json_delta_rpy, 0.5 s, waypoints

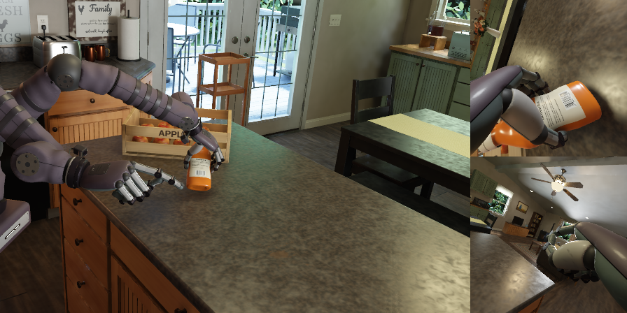R 649 -117 266, 68 18 -71, 73 -16 66, 0, tips 35 88 105, 29 118 140, 5 32 67, -9 30 61, -22 31 56. L 649 489 87, -22 24 -95, -94 -30 14, 69, tips 16 0 140, 21 -84 140, 4 -84 140, -12 -84 136, -28 -85 121. Camera 887 -997 766, -7 92 -39, 99 12 9

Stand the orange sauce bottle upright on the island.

{"right": {"position": {"x": 0.1, "y": -0.4, "z": -0.1}, "thumb": {"thumb_x": 0.1, "thumb_y": -0.2, "thumb_z": -0.1}, "index": {"index_x": 0.7, "index_y": -0.5, "index_z": 0.2}, "middle": {"middle_x": 0.0, "middle_y": 0.0, "middle_z": -0.1}, "ring": {"ring_x": 0.1, "ring_y": 0.3, "ring_z": 0.1}, "little": {"little_x": 0.2, "little_y": -0.3, "little_z": -0.1}}, "left": {"position": {"x": 6.7, "y": 13.3, "z": 12.4}, "rotation": {"roll": 22.8, "pitch": 5.4, "yaw": 6.7}, "grip": 0.48, "thumb": {"thumb_x": -2.0, "thumb_y": -30.0, "thumb_z": -3.0}, "index": {"index_x": -0.9, "index_y": 15.1, "index_z": -2.1}, "middle": {"middle_x": -0.3, "middle_y": 8.8, "middle_z": -2.2}, "ring": {"ring_x": -0.1, "ring_y": 3.6, "ring_z": -1.0}, "little": {"little_x": 0.2, "little_y": 2.2, "little_z": 0.1}}}
